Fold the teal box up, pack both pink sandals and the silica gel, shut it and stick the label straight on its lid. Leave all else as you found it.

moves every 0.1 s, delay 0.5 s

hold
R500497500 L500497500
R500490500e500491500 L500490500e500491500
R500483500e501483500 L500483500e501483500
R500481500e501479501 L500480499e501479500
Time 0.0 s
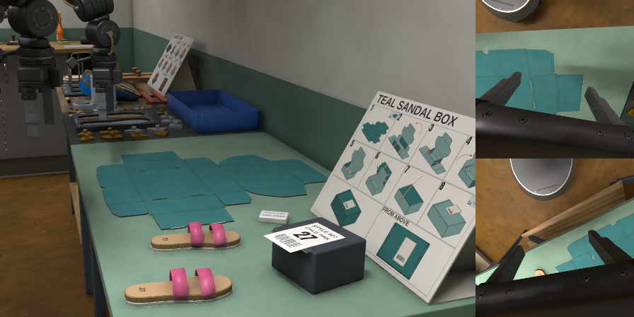C516 R402566533500600500494500600110e416469477 L411580637500600500494500600110e363479663

R499485499e500483501 L499484499e501483500
R500492499e500491500 L499492500e500492500
R500497500e500498500
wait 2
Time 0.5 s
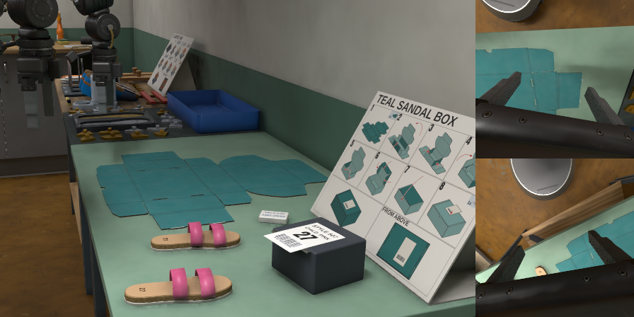C516 R402561533500600500494500600110e416465477 L411575637500600500494500600110e363475662

hold
B500500502
B499500512
B497500528
R499500501 L499500501 B494500544
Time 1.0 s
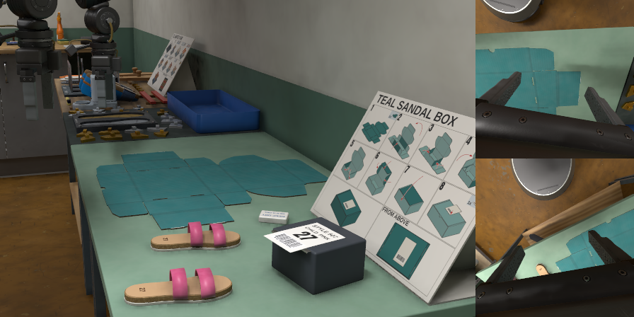C516 R402558533500600500494500600110e416460477 L411572637500600500494500600110e363471663

L497500502 B493500556
B492500564
B492500568
R500500500 B492499569
L500499499 B492499567
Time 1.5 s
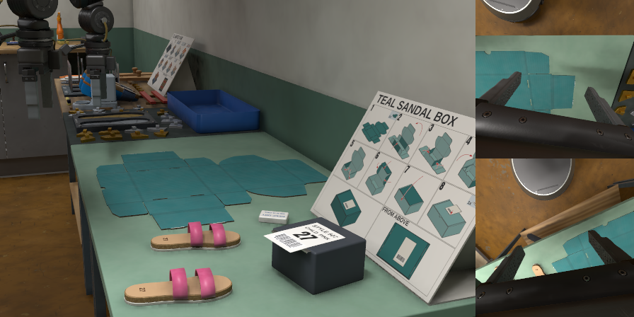C516 R401558536500600500488500599110e417460481 L404572641500600500488500599110e357471664

B493500559
B494500547
B496500534
R503500498 L503500499 B498500518
B504500503
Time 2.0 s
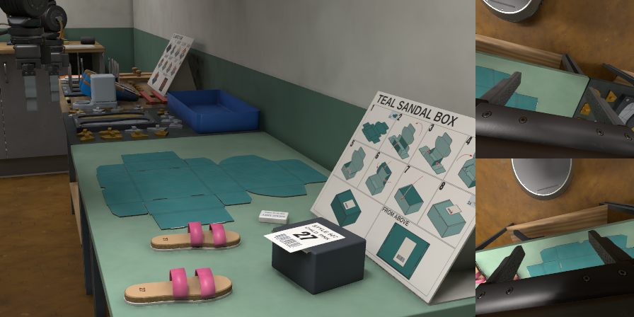C516 R390558554500600500464500593110e419460503 L367572657500600500464500593110e318471667

L503500499 B516500490
L503500500 B532499481
B542499476
L506502502 B542499477
R503501500 B532499483
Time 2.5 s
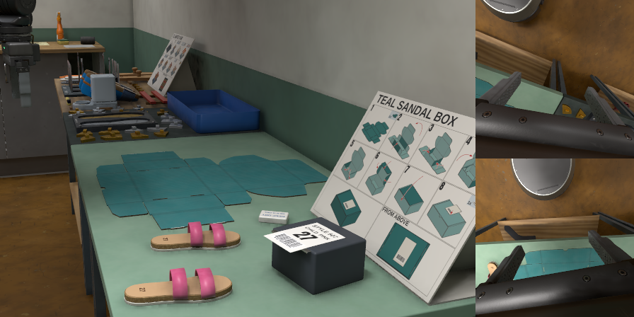C516 R382558563500600500452500588110e418460518 L345572661500600500452500588110e291471664

B517500490
hold
hold
hold
hold
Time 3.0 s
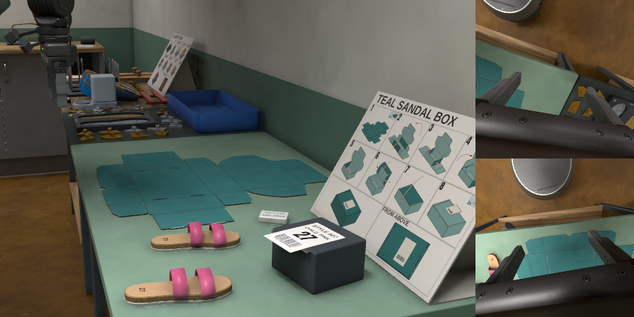C516 R403559567499600500459500591110e433460519 L374572667499600500458500591110e316471672

hold
hold
hold
R497499499
hold
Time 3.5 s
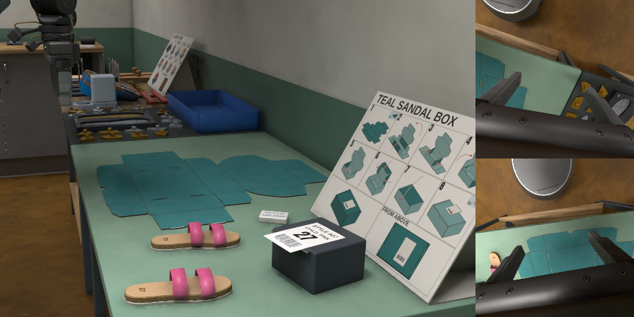C516 R403558566500600500459500591110e436460519 L375571667501600500459500591110e322471674

hold
hold
L499500500
L497499501
L495499504500501499500
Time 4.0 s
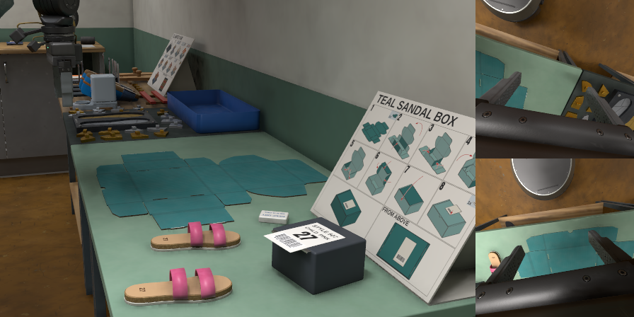C516 R404558566500600500459500591110e436460519 L375571667500600500459500591110e322471674

L494500506499502498500
L492501506499503498500e484504502
L490501507499503498500e482504501
L489501507498504497500e479507501
L488503507498504497500
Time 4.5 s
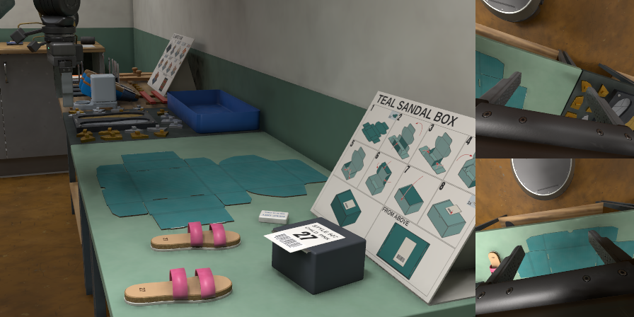C516 R404558566500600500459500591110e436460519 L375572667500600500460500591110e322471674

L488505506498505496500
L488507505497507496500
L488510503496508495500
L489512500496509495500
L492514497496511494500
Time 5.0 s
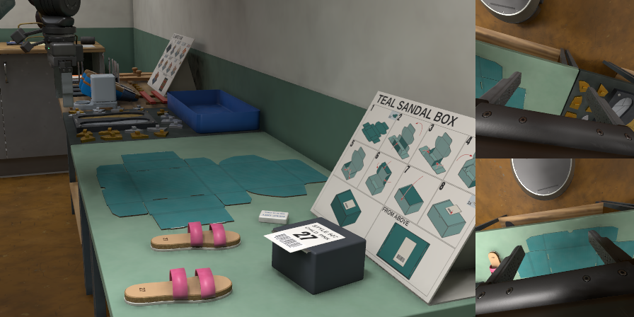C516 R404558566500600500459500591110e436461519 L370572671505600497465505594110e312474675

L495517494495513493500
L498519490495515492500e482533504
L502520486495517491500e486538505
L507521482495519491500e491541507
L512521478495521490500e499542507
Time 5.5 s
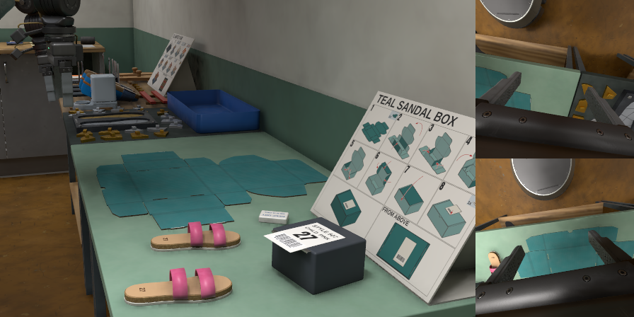C516 R404558566500600500459500591110e436460519 L364577673513599489480513597110e298485677

L516520475496522489500e504542506
L520518472497525488500e511541507
L524516469498527488500e517540507
L526514467498528487500e524536508
L528511465499531486500e530531507
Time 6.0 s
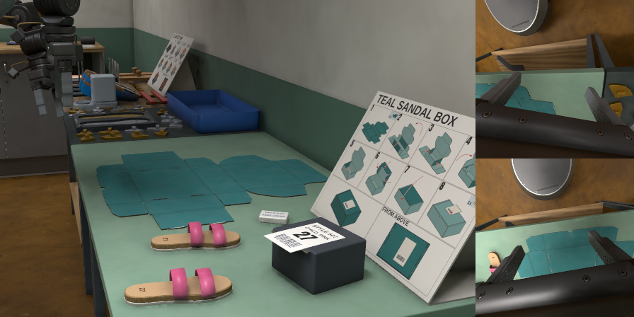C516 R404558566500600500459500591110e436460519 L365588666523594474514523596110e290504680

L529507466501532486500e537524507
L529505466502532486500e542520506
L528502466503533486500e545513505
L525500469505534486500e545508503
L523498472507534486500e547500502
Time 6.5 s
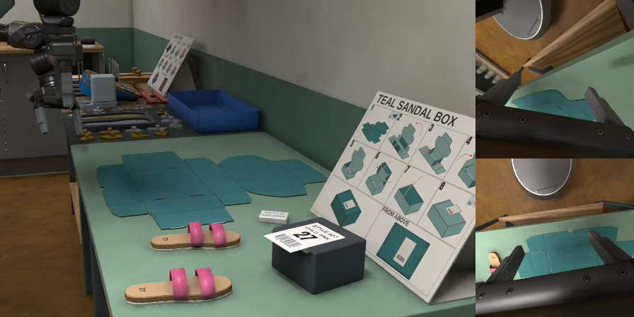C516 R404558566500600500459500591110e436460519 L377597649527586457563518575110e297526684

L521497475508534487500e549494500
L519496481509534488500e548486499
L517496487510532489500e544482497
L514495492511530490500e539480495
L512495497511529491500e536474494
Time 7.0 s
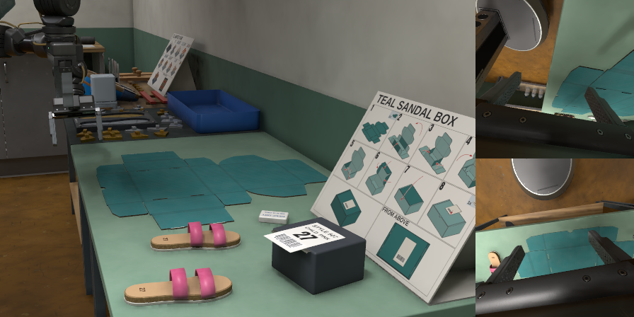C516 R404558566500600500459500591110e436460519 L392599632518583448597494524110e319535687

L511496503512527492500e532470493
L510495508513526493500e529470491
L509494511513524494500e524470492
L508494514512521496500e520471492
L507492516512519497500e518471490
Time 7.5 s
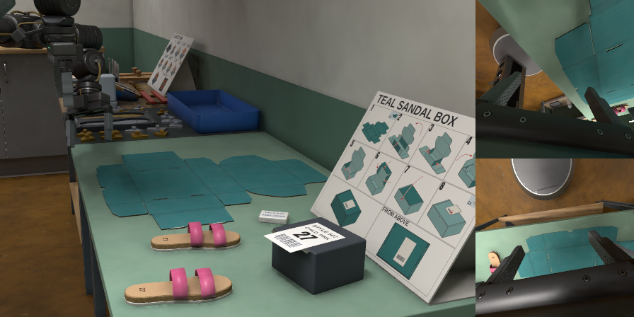C516 R404558566500600500459500591110e436460519 L402597625506590456589476462110e343528686

L506492517511517497500e514472490
L505492517510515498500e510473491
L504491516510513498500e509477491
L504492514509511499500e508481492
L503493512507509500500e506482493
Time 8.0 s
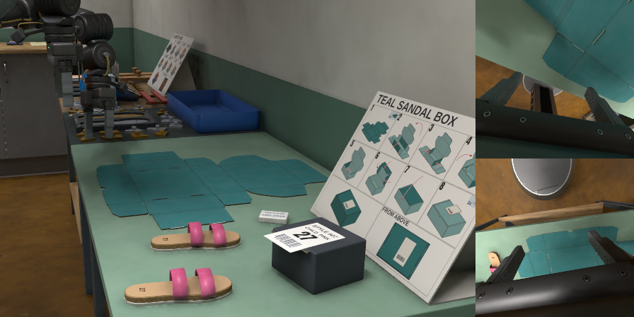C516 R404558566500600500459500591110e436460519 L406594630501597477561481423110e358512682

L502494511505507500500e504487494
L502495508504505500500e503491496
L501497505503503500500e502493497
Le501496498
L500499500
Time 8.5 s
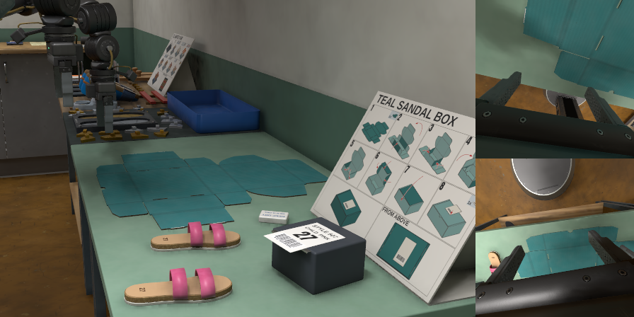C516 R404558566500600500459500591110e436460519 L409590639500600494538495408110e364499677

hold
hold
L500500500
R504504497500510500460 L500501500500500500460
R512512491500527500460 L500503500500500500460
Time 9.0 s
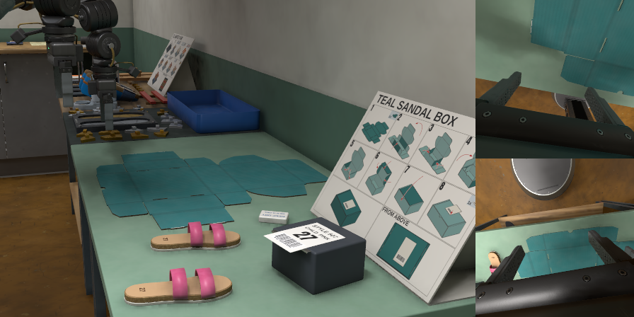C516 R404558566500600500459500591110e436461519 L409588642500600500532500405110e365494675

R517518487500539500460 L500505500500500500460
R519519486500543500460 L501506500
R519519487500543500460e517514492 L500506500
R518519486500543500460e517514490 L499505499
R518519486500544500460e517515490 L499506499500500499460
R519519486500544500460e517516489 L500507500500500500460
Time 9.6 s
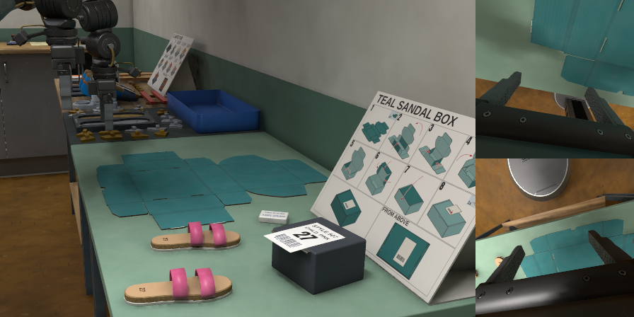C516 R406560565500600500477500597108e439463518 L409588642500600500532500405110e365494675

R519519486500544500465e516516489 L501507500500500500460
R519519486500543500500 L501507500500500500460
R519519487500543500500 L500507500500500500460
R519520486500544500500 L499507500500500500466
R519520486500544499500 L499507500
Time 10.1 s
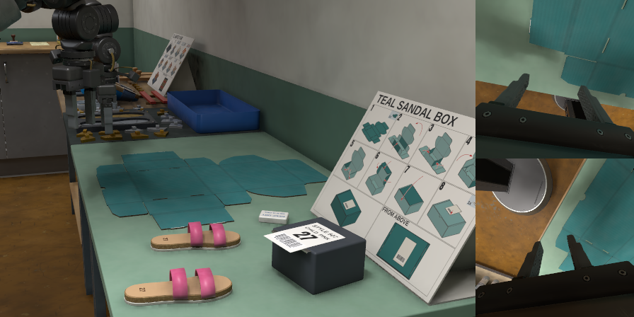C516 R416571557500600500554500584035e449471513 L409592642500600500532500405077e366496676

R519520485500544499500e512516486 L500506500
R519520486500544500500e511516485 L500506500
R520520486500543500500e512517483 L500505499
R520520485500543500500e511519484 L500505499
R520520486500543500500e511519483 L500505500
